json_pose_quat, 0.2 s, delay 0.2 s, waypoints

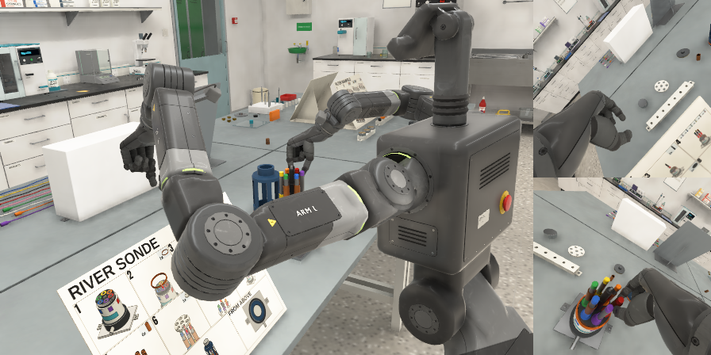R 441 -26 214, 1 18 -98, 96 26 6, 5, tips 16 33 125, 16 60 127, 6 45 64, -10 42 57, -22 41 52. L 383 439 332, 0 0 -100, -100 0 0, 9, tips 15 -30 124, 15 -65 125, 6 -43 74, -10 -40 66, -22 -39 60. Base. Camera -345 830 626, 69 -64 -34, -69 -72 -3
{"right": {"position": [0.441, -0.026, 0.214], "rotation": [0.050, -0.605, -0.791, -0.074], "gripper": 0.005, "thumb": [0.016, 0.033, 0.125], "index": [0.016, 0.060, 0.127], "middle": [0.006, 0.045, 0.064], "ring": [-0.010, 0.042, 0.057], "little": [-0.022, 0.041, 0.052]}, "left": {"position": [0.383, 0.439, 0.332], "rotation": [0.002, 0.707, -0.708, -0.001], "gripper": 0.009, "thumb": [0.015, -0.030, 0.124], "index": [0.015, -0.065, 0.125], "middle": [0.006, -0.043, 0.074], "ring": [-0.010, -0.040, 0.066], "little": [-0.022, -0.039, 0.060]}, "base": [0.000, 0.000, 0.000]}

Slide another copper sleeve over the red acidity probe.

{"right": {"position": [0.442, -0.025, 0.205], "rotation": [0.050, -0.605, -0.792, -0.074], "gripper": 0.000, "thumb": [0.016, 0.042, 0.122], "index": [0.017, 0.050, 0.123], "ring": [-0.010, 0.042, 0.058], "little": [-0.021, 0.041, 0.053]}, "left": {"position": [0.382, 0.440, 0.332], "rotation": [0.001, 0.707, -0.707, -0.001], "gripper": 0.010, "thumb": [0.016, -0.030, 0.124], "middle": [0.006, -0.044, 0.074], "ring": [-0.010, -0.041, 0.065], "little": [-0.021, -0.039, 0.060]}, "base": [0.000, 0.001, -0.001]}
